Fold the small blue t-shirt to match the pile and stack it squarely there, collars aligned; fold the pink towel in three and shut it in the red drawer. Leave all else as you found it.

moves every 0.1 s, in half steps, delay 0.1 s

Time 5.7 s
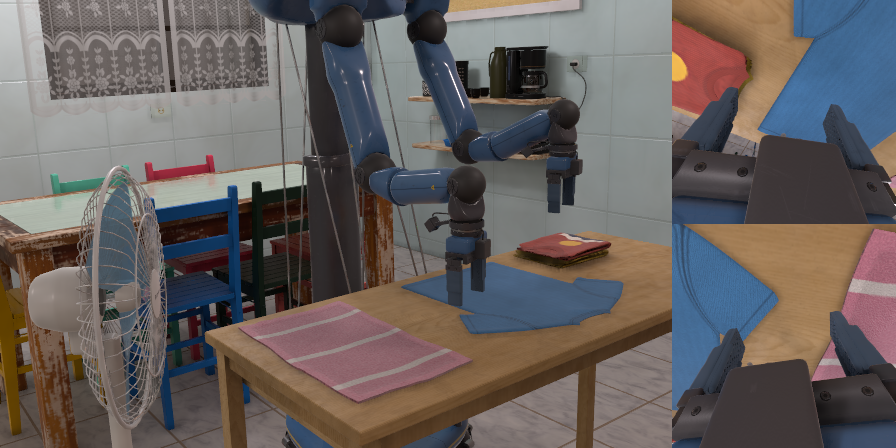C513 R562621605500600500442500419094e521566673 L637597698500600500442500419094e591563758

hold
B499496500
B497487500
B494476500
B491467500
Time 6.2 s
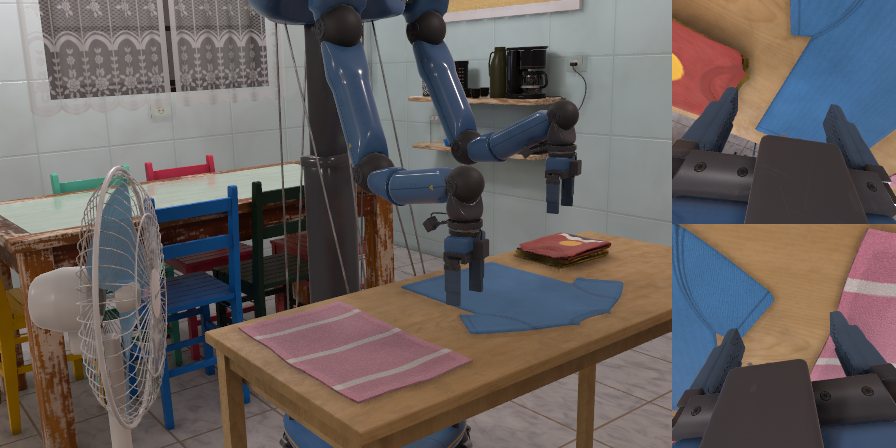C513 R559621602499600500442499419094e517566670 L634598696499600499442499419094e587563755

B490462500
B490464500
B492471500
B495483500
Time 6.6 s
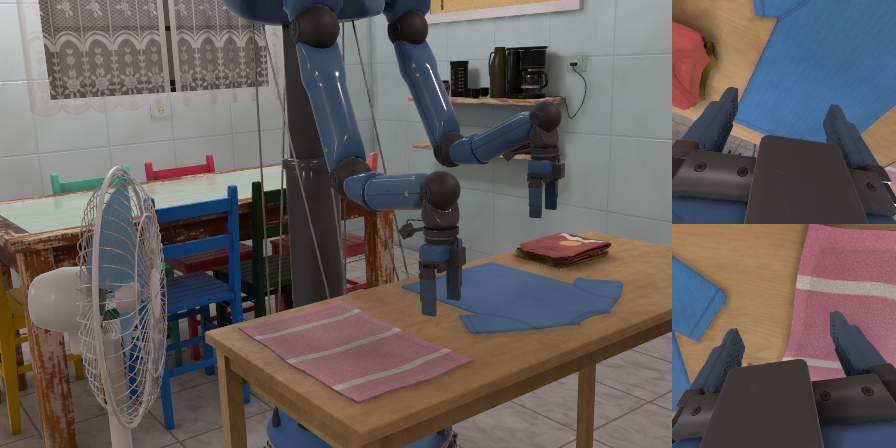C513 R544622590501600500442501419094e504566660 L620597684500600500441500419094e574563745

hold
hold
hold
hold
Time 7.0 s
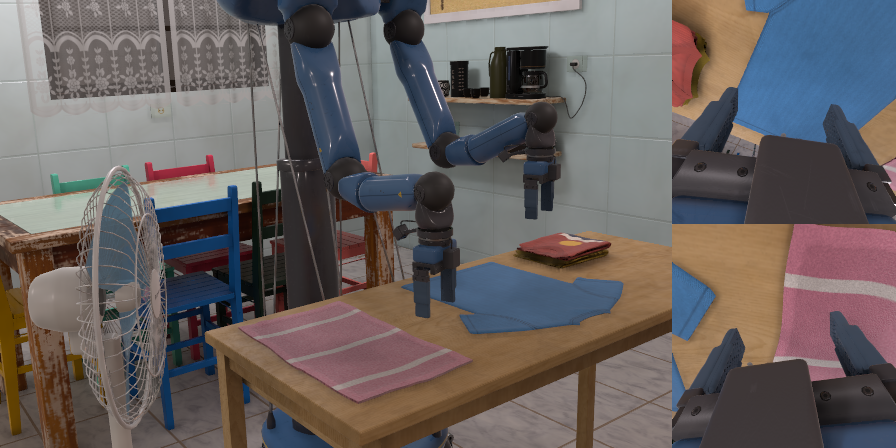C513 R545621591500600500442500419094e503566659 L621597685500600500442500419094e573563744

hold
hold
hold
hold
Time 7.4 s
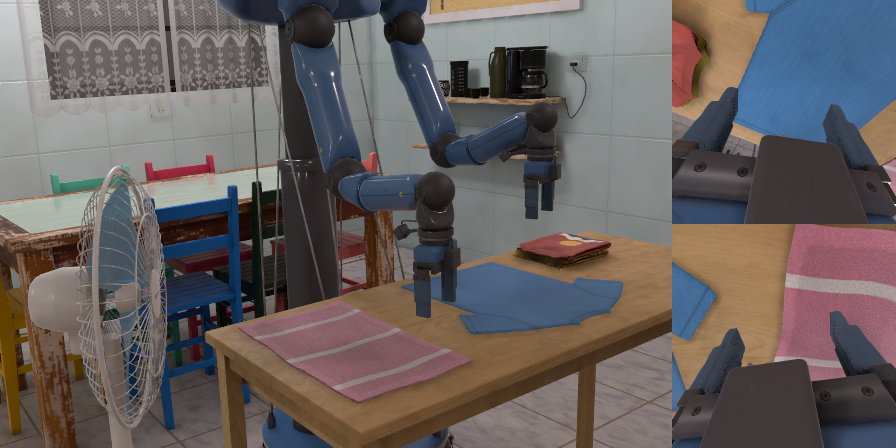C513 R544621590500600500442500419094e503566659 L620597684500600500441500419094e573563744

hold
hold
R505498506500506500460 L480504500500502500460
R509496511500512500460 L460508500500504500460
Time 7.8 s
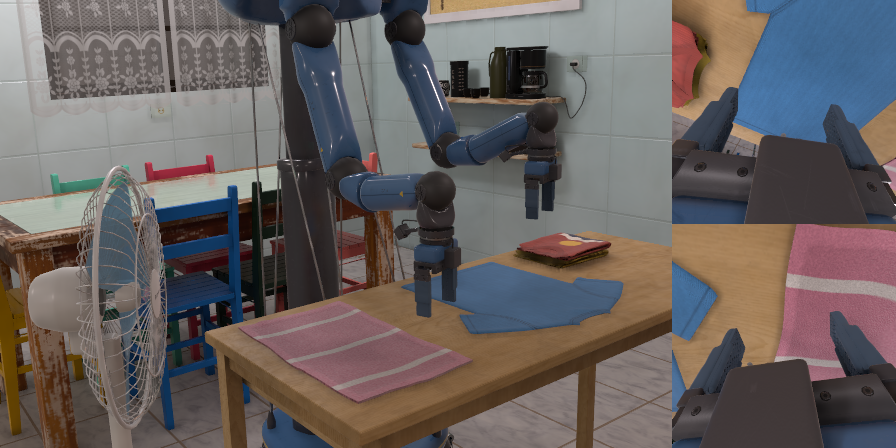C513 R545621591500600500440500420094e503566659 L619598684500600500441500419094e572564745

R514496515500518500460 L446512502500506500460
R518496518500520500500 L440512503500508500460
R523494522500522500500 L434514503500508500465
R525494521500524500460 L430516504500510500500
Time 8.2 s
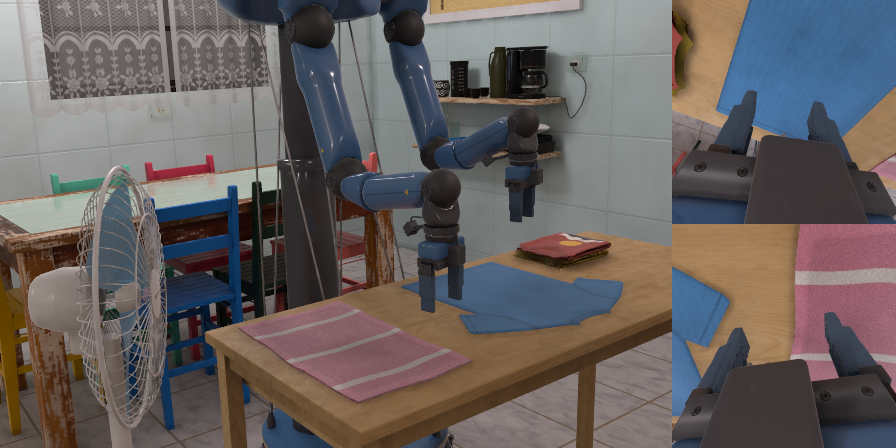C513 R549620595500600500427500431062e504566661 L604601685500600500436500423037e565567749

R525494523500526500467 L424520502500510500500
R525492525500528500500 L418520501500510500500
R527492525500528500500 L414520504500512502500
R527492525500530498500 L412520504500512502500
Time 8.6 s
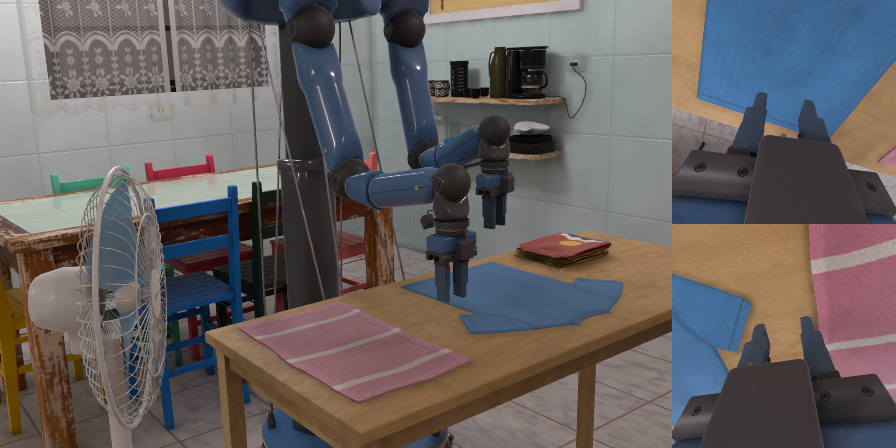C513 R555619601500600500414499448036e506567663 L585605685500600500430500429036e557570755

R529492527500530498500 L410520504500510500500
R529494527500530500500 L412520504500510500500
R527494527502528500500 L414520504500512502500
R525492525502528500500 L416520503500512502500
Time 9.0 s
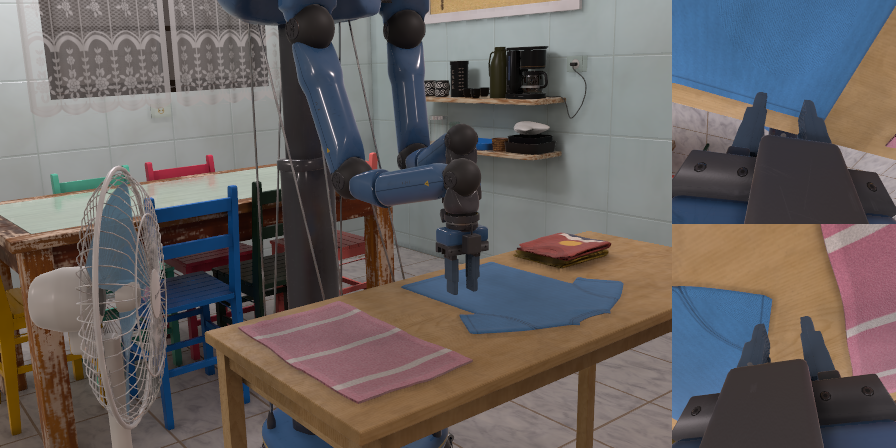C513 R561617606500600500406500466036e507567665 L568609686500600500425500434036e552571761

R525494523500526500500 L420518503500510502500
R525494521500524500500 L426518502498508502500
R522494520500524500500 L432516502498508500500
R520494518500522500500 L440514503500508500500
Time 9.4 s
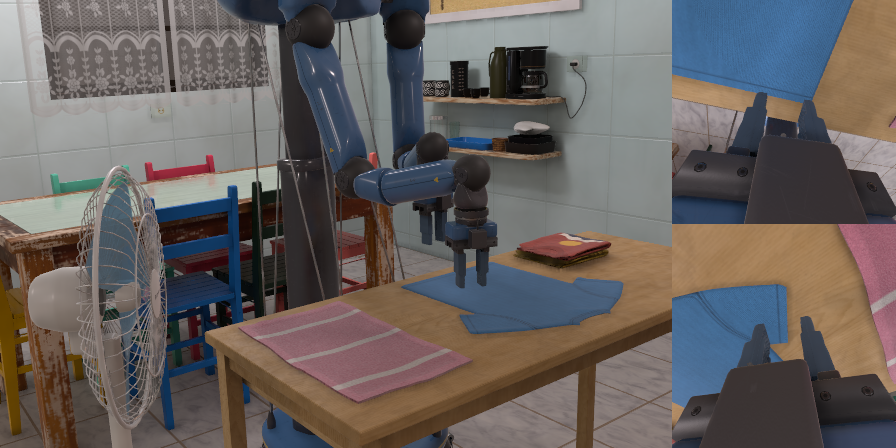C513 R566616611500600500401500487036e509567666 L550614686501600500420500440036e549572765

R516496516500518500500 L448512502500506502500
R514496515500514500500 L456510501500506502500
L474504501
R502498502 L492500499
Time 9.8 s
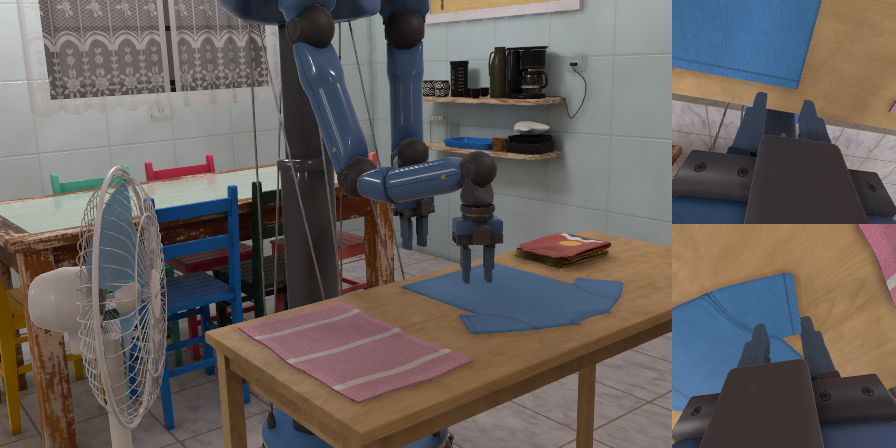C513 R569615613499600500400499496036e510567666 L543616687500600500418500443036e548572765

hold
hold
hold
hold
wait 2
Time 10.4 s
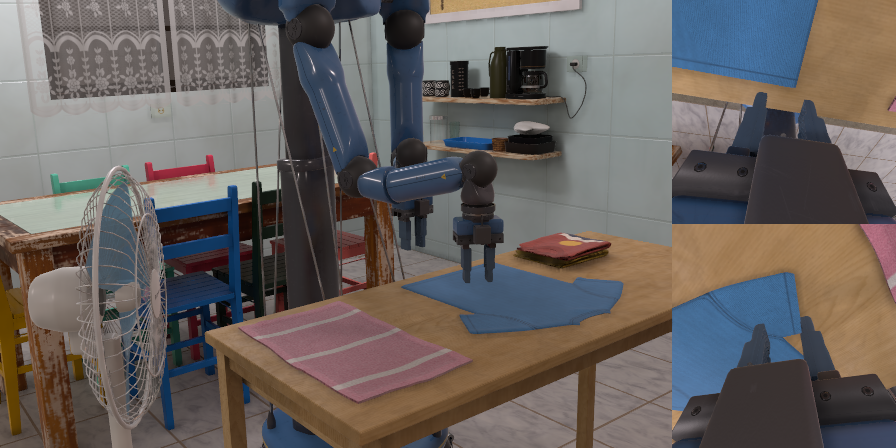C513 R569615613499600500400499495036e510567666 L543616686500600500418500443036e548572765

R498498498
hold
R500500500
hold
R500504500 L500504500
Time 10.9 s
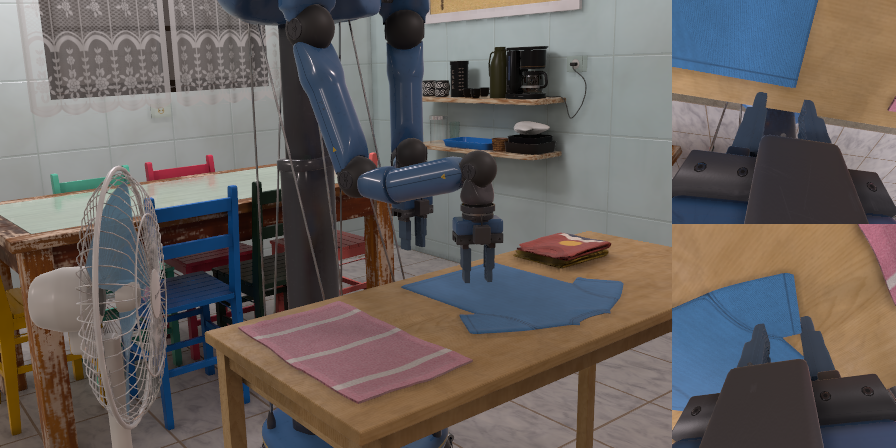C513 R569615613499600500400499495036e510567666 L543616686500600500418500443036e548572765

R500516500e498518500 L500518500e500518500
R500534500e498536500 L500534502e500536500
R500546500e498544500 L500546502e500544502
R500550500e498542500 L500550500e500542502
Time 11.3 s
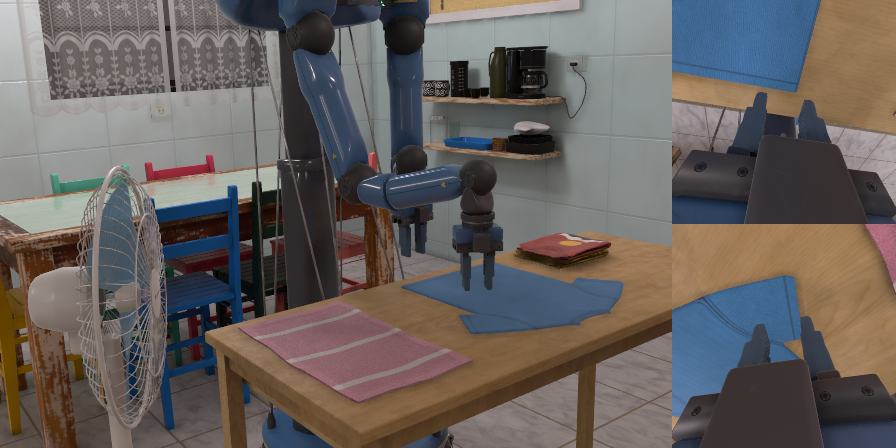C513 R569622613500600500400500495036e510573666 L543622687500600500418500443036e548578765

R500548500e498542500 L500548500e500540502
R500542500e498542500 L500542500e500540500
R500534500e500542500 L500534500e500540498
R500520500e500536500 L500520500e500536498
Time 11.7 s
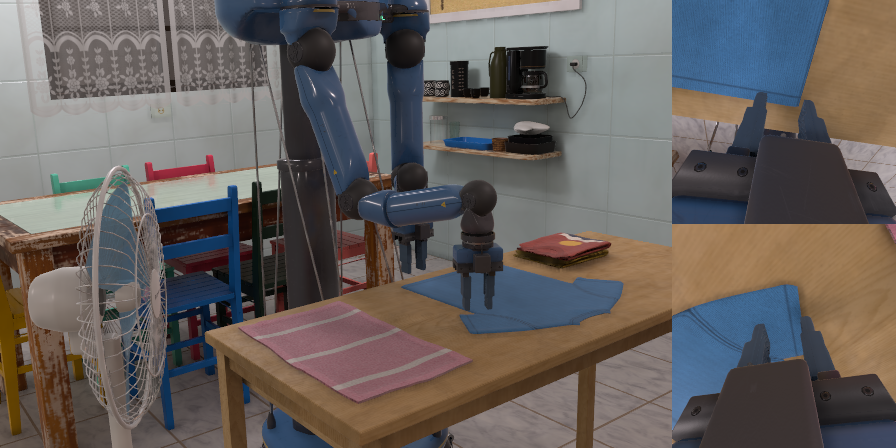C513 R569633613499600500400499495036e510582666 L543633687500600500418500443036e548587765

hold
hold
hold
hold
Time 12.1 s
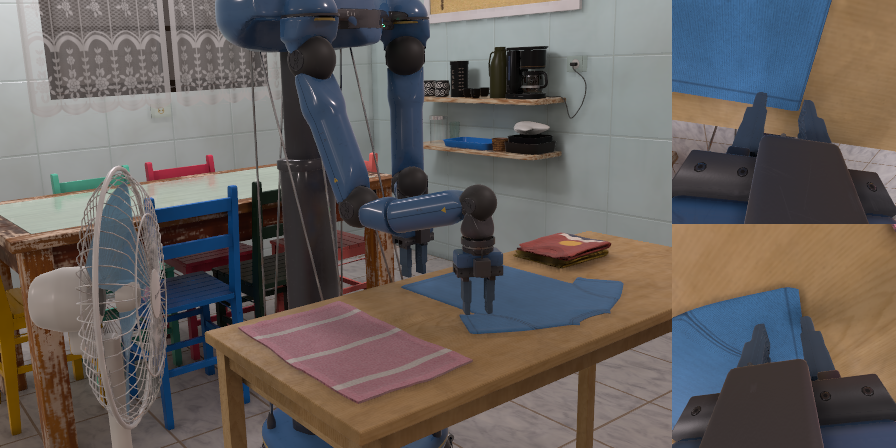C513 R569633613500600500400500495036e510584666 L543633687500600500418500443036e548589765

hold
R498512500 L498512500
R498524500 L498524498
R498528500500502498500 L498526498
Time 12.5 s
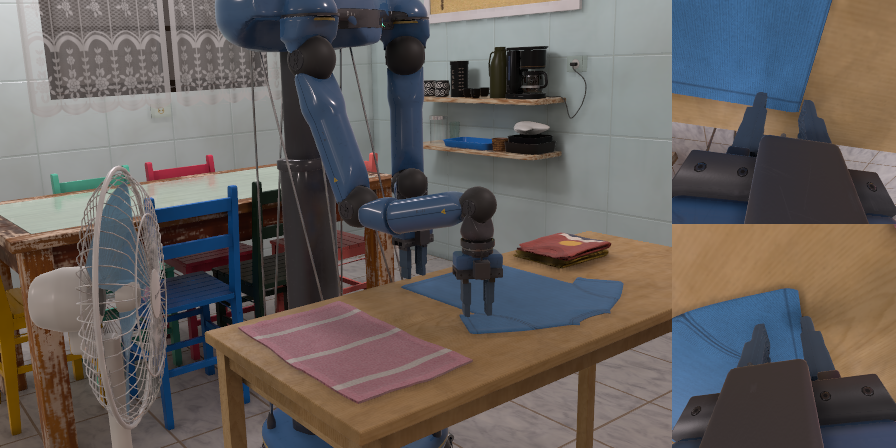C513 R568635613499600500400499495036e510584667 L543636686500600500418500443036e548589765

R498524500 L498524498
R498520500 L498520500
R500518502 L498516500
R500512502 L500512500
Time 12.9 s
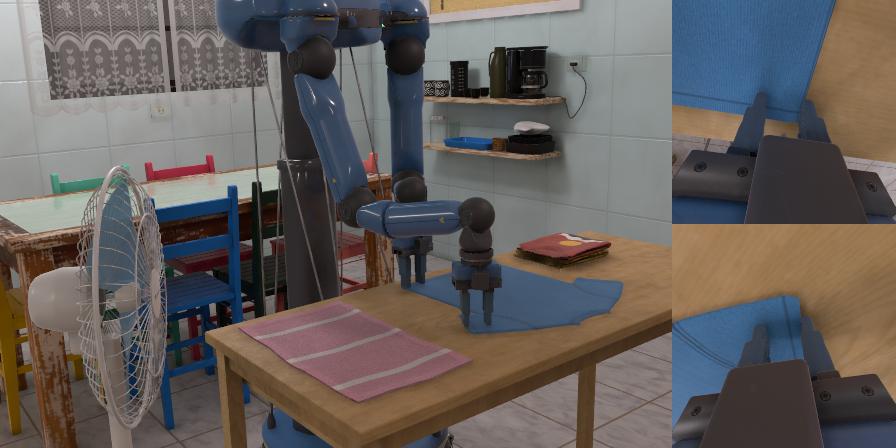C513 R568640613500600500400500496036e509584667 L542640686500600500418500443036e548589765

R500508500 L500510500
R500506500 L500506500
R500504500 L500504500
L500504500500500500497
